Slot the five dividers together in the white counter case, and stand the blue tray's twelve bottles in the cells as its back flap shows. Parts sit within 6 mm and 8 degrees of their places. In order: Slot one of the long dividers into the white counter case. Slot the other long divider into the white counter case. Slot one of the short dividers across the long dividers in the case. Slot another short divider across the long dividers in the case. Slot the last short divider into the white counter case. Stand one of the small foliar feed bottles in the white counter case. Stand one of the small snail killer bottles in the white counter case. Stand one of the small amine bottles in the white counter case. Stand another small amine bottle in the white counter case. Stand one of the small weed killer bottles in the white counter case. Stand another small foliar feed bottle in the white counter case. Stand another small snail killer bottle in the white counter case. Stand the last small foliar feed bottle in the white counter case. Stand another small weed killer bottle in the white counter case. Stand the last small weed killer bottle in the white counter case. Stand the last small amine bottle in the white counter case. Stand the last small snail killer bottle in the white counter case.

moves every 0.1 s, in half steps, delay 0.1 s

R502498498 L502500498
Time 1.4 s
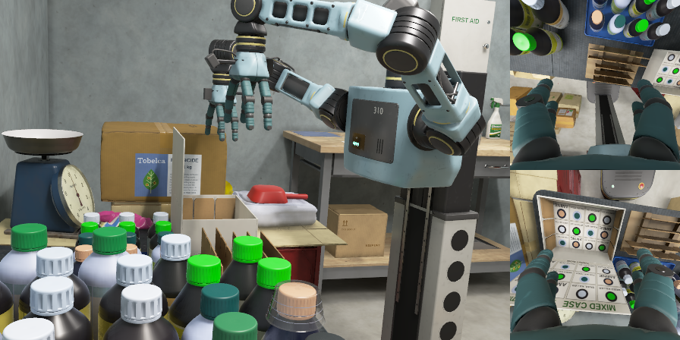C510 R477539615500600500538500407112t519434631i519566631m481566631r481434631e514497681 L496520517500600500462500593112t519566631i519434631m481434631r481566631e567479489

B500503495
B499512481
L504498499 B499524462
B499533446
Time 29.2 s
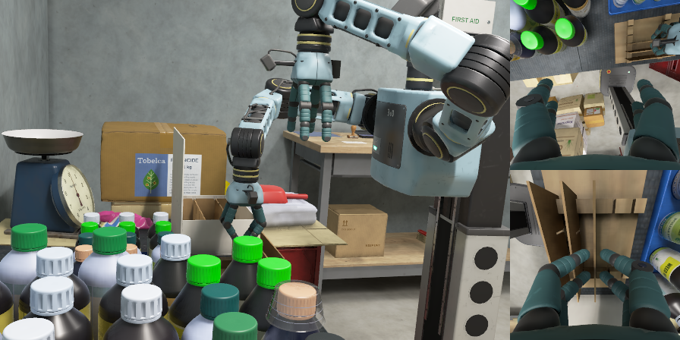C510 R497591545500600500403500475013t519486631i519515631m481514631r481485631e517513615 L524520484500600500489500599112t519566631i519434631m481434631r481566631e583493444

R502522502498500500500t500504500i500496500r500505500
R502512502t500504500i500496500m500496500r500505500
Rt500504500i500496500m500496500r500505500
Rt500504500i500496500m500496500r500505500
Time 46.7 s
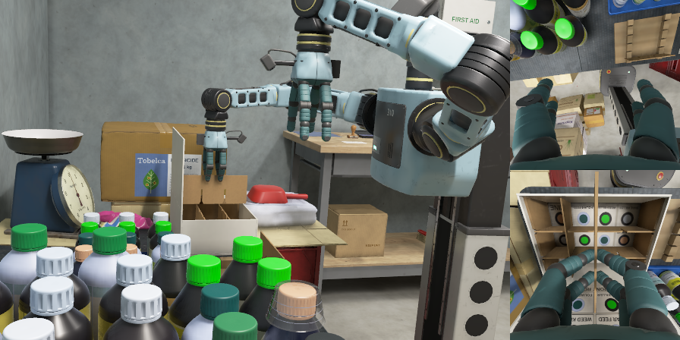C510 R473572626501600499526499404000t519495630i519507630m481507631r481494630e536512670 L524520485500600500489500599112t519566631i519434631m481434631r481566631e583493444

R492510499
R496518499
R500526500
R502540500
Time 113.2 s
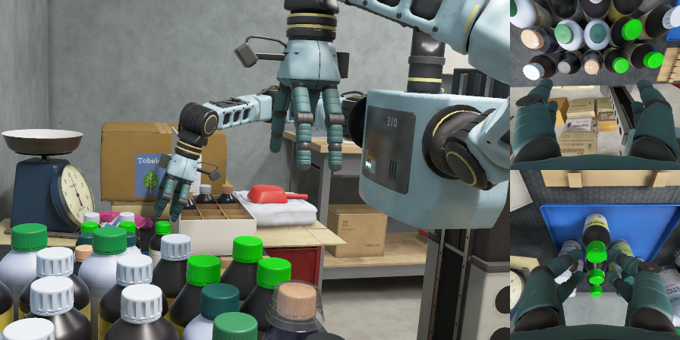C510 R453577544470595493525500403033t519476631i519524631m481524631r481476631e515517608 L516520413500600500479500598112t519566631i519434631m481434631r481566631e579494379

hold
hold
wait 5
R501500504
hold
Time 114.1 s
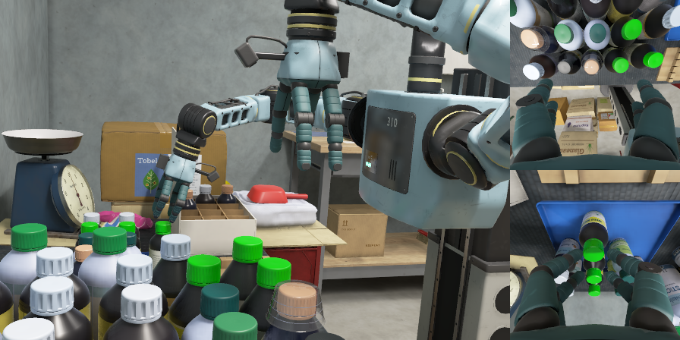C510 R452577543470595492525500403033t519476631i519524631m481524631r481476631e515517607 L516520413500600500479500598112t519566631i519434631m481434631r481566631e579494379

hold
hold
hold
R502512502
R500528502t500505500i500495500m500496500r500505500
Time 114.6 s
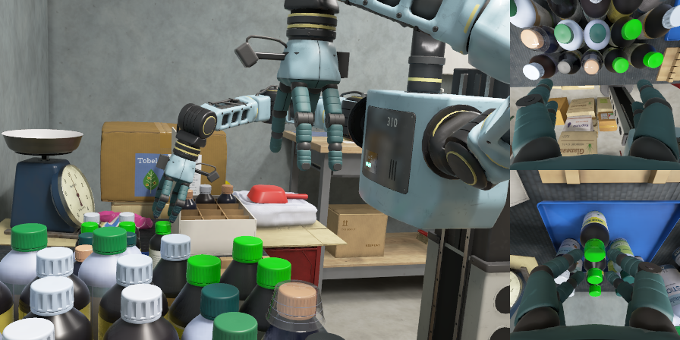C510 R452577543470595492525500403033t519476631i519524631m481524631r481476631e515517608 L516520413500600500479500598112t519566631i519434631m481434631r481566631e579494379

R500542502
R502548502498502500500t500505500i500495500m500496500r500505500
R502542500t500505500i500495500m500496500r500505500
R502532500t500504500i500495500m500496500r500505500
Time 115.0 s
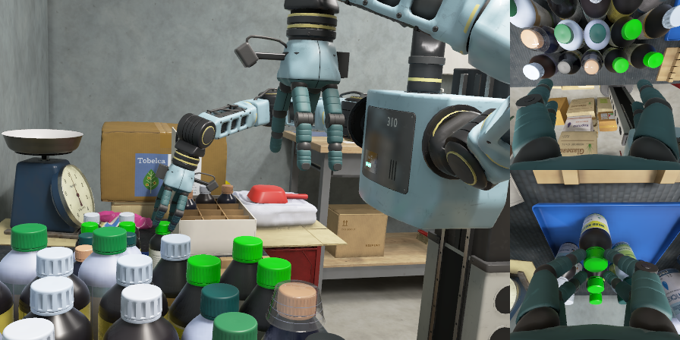C510 R452584543470595492524500403023t519481631i519520631m481520631r481481631e515519607 L516520413500600500479500598112t519566631i519434631m481434631r481566631e579494379

R502518500500500502500t500505500i500495500m500496500r500505500
Rt500499500i500501500m500501500r500502500
Rt500503499i500494498m500495498r500506498
Rt500506498i500489496m500490497r500510496
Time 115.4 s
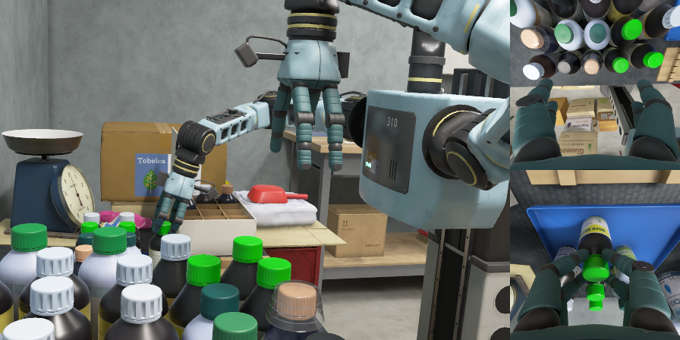C510 R452587543470595492524500403017t519484631i519517631m481518631r481484631e514520607 L516520413500600500479500598112t519566631i519434631m481434631r481566631e579494379

Rt500508497i500487495m500487496r500512495
Rt500505498i500490496m500490497r500510496
Rm500492497
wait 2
R502480500
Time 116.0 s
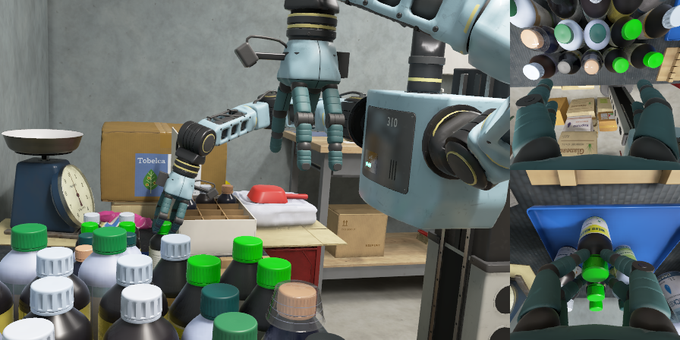C510 R452587543470595492524500403013t519486630i519515630m481516630r481486631e514520607 L516520413500600500479500598112t519566631i519434631m481434631r481566631e579494379

R502460502
R503440505t499505498i500490496m500491497r500510496
R511430510t499507497i500489495m500489496r500512495
R524420528i500487495m500488495r500514494
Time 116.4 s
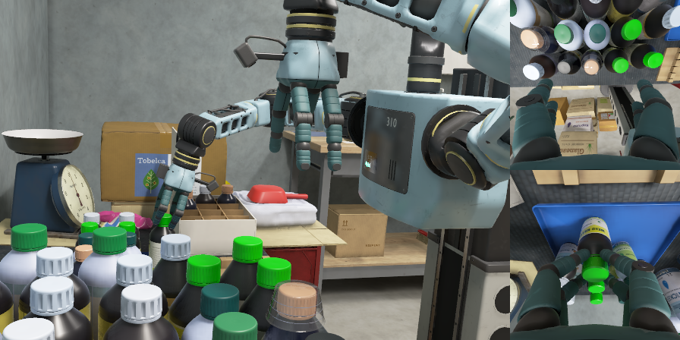C510 R452582544470595492524500403013t519486630i519515630m481516630r481486630e515519608 L516520413501600500479500598112t519566631i519434631m481434631r481566631e579494379

R539416551t500508497i500486494m500487495
R553420575
R560428593
R564440607
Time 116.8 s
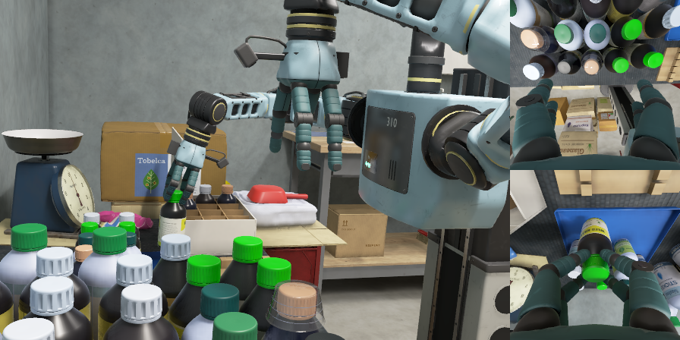C510 R458569552469595492524499403012t519486630i519514630m481515630r481486630e523517614 L516520413501600500479500598112t519566631i519434631m481434631r481566631e579494379

R561450615
R554462622
R547472627502500498500
R538478632e596522521
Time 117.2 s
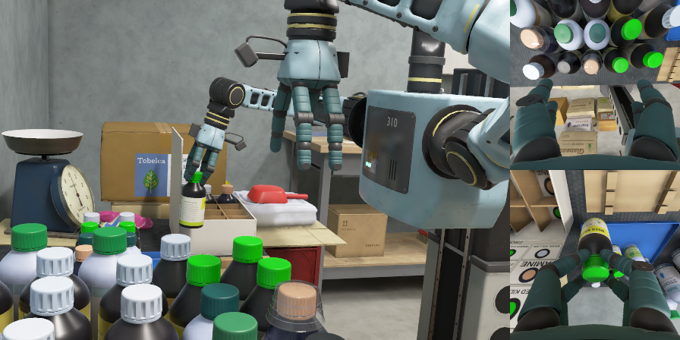C510 R467561571469595492524499403012t519486630i519514630m481515630r481486630e540519623 L516520414500600500479500598112t519566631i519434631m481434631r481566631e579494379

R531484635503500496500e583524513
R523488637e571522509
R517492638e558516505
R510496639e542516501
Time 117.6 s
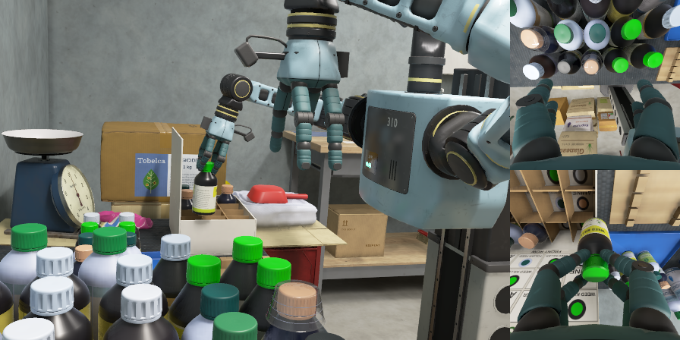C510 R471559593471595492525499403012t519486630i519514630m481515630r481486630e555522626 L516520414500600500479500598112t519566631i519434631m481434631r481566631e578494379

R504498638502500498500
R500500638
R499504635502500498500
R499504623
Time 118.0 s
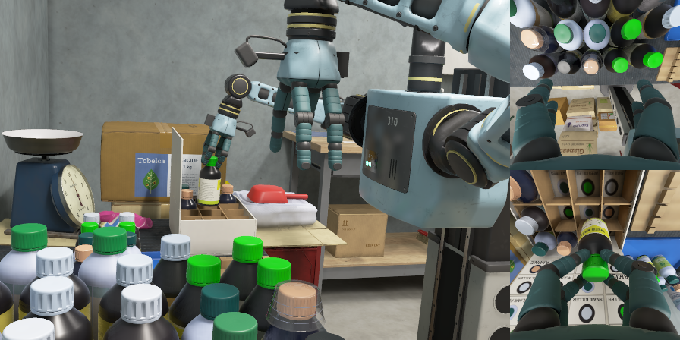C510 R472559615472596492525499403012t519486630i519514630m481515630r481486630e561524626 L516520414500600500479500598112t519566631i519434631m481434631r481566631e578493379

R498504605
R498504579
R498504552
R500502528
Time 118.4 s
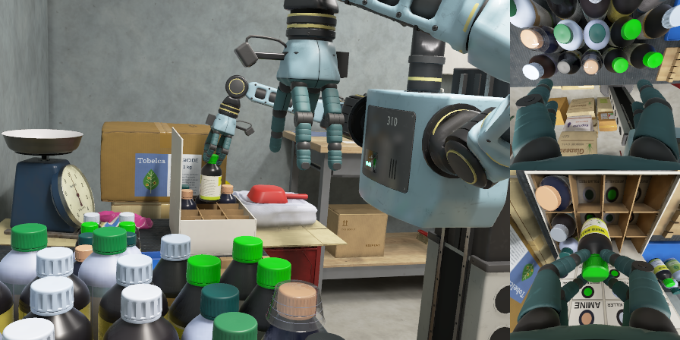C510 R471560632472596492525499403012t519486630i519514630m481515630r481486630e561524626 L516520414500600500479501598112t519566631i519434631m481434631r481566631e578493379

R502500512
hold
hold
hold
hold
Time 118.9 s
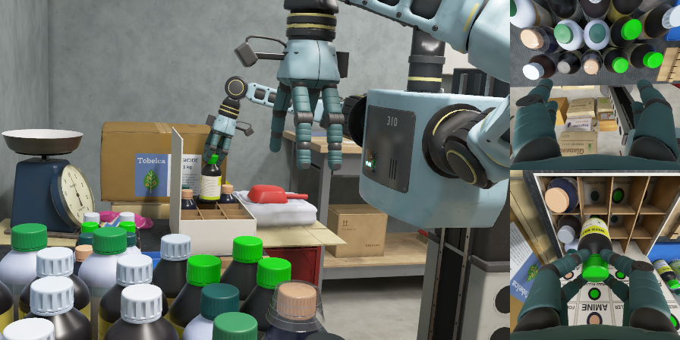C510 R471561635472596493525500403012t519486630i519514630m481515630r481486630e560523626 L516520414500600500479501598112t519566631i519434631m481434631r481566631e579493379

hold
hold
hold
R503494496
hold
hold
R503496496
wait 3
R498508498500500498500
R494520497501502496500
R494532497
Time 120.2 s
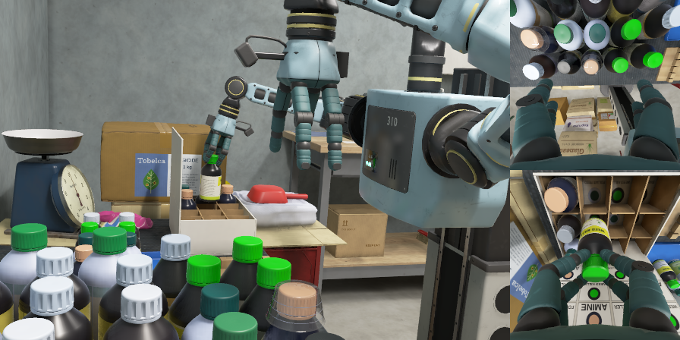C510 R471561634472596493525500403012t519486630i519514630m481515630r481486630e560523626 L516520414500600500479501598112t519566631i519434631m481434631r481566631e578493379

R496540497
R501554496e500506500
R503566496e502508500
R504580499e500508500
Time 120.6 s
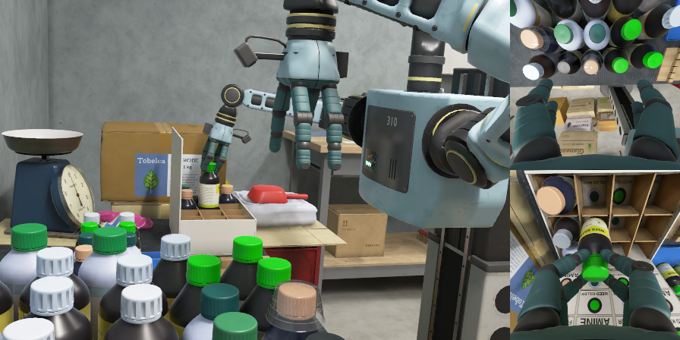C510 R469568634474596493524500403012t519486630i519514630m481515630r481486630e559523626 L516520414500600500479501598112t519566631i519434631m481434631r481566631e578493379

R504584499e500506500
R504574499
R504558499
R502536498
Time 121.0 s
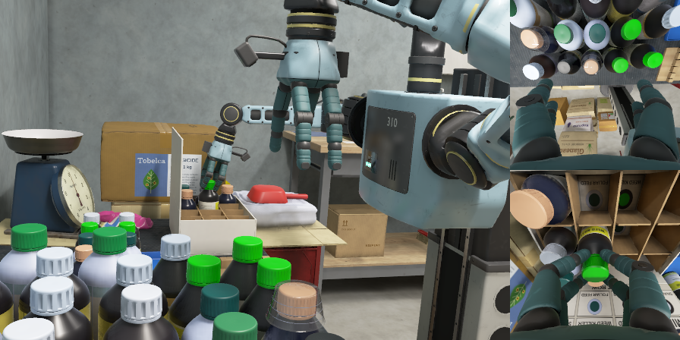C510 R469582634474596493524500403012t519486630i519514630m481515630r481486630e559524626 L516520414500600500479501598112t519566631i519434631m481434631r481566631e578494379

R502522498t499506498i500490496m500490496r500510496
R503510496t500502499i500496499m500497499r500503499
R502504498t500499500i500501500m500501500r500499500
Rt500497500i500503500m500503500r500497500
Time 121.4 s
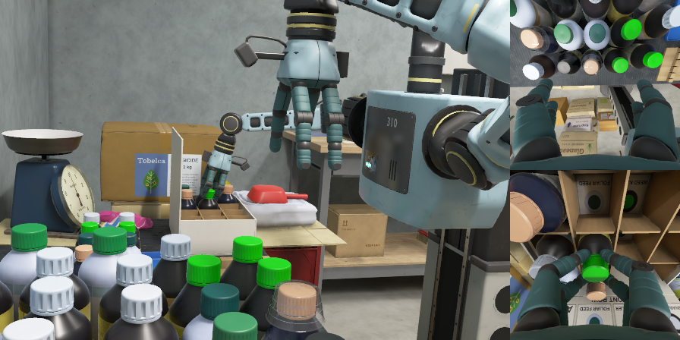C510 R469587634474596493524500403012t519486630i519514630m481515630r481486630e559524626 L516520414500600500479501598112t519566631i519434631m481434631r481566631e578494379

Rt500495500i500505500m500505500r500495500
Rt500491500i500509500m500508500r500492500
Rt500493501m500506501r500492501
R502498498i500505501r500495501
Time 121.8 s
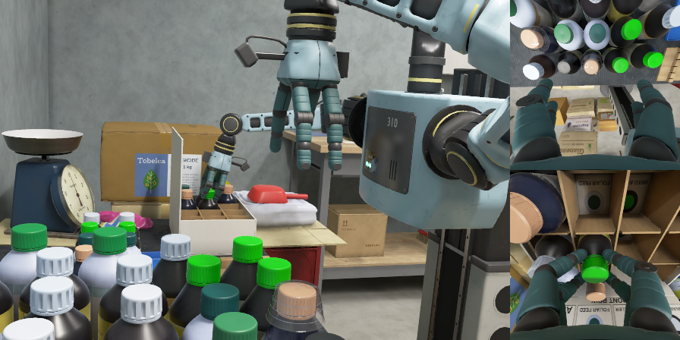C510 R469588634474596493524500403023t519481630i519519630m481520630r481481630e559524626 L516520414500600500479501598112t519566631i519434631m481434631r481566631e578494379

hold
R502488498t499499500
R502470498
R503452496
